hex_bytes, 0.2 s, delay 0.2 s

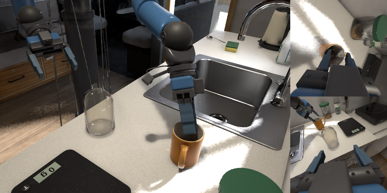R -253 315 629, 54 50 -68, -78 0 -62, 94. L 124 363 430, 17 83 -53, -30 -47 -83, 47. Camera 1383, 2 54 84, 100 -4 0

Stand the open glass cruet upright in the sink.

80080080080080080000081381D7647FC7F0818814
